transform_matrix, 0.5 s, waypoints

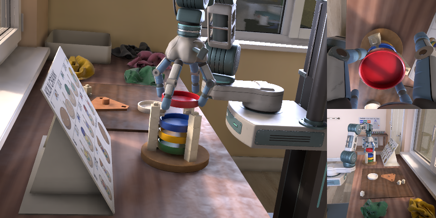R 420 349 179, 0 0 -100, 84 -55 0, 95, tips 0 -55 157, 100 0 155, 0 59 157, -97 0 155. Camera 650 1476 509, -15 -94 -31, -99 13 9
matrix: 0.548 0.837 -0.001 0.420 0.837 -0.548 0.003 0.349 0.002 -0.003 -1.000 0.179; gripper: 0.095; thumb: 0.000 -0.055 0.157; index: 0.100 0.000 0.155; middle: 0.000 0.059 0.157; ring: -0.097 0.000 0.155

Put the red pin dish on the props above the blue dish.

matrix: 0.548 0.836 -0.001 0.420 0.836 -0.548 0.003 0.349 0.002 -0.003 -1.000 0.152; gripper: 0.080; thumb: 0.000 -0.046 0.156; middle: 0.000 0.045 0.156; ring: -0.098 0.000 0.155
